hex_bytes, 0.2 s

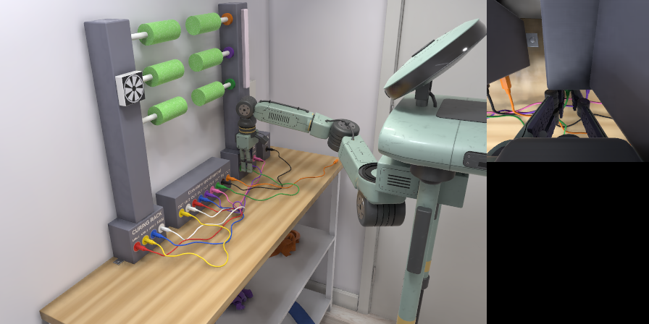R -3 691 1536, 0 100 4, 48 -4 88, 11. Base. Camera 753, -1 40 92, 100 3 0

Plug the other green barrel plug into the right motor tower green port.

8347FE8077F680B7FEFF2800800800
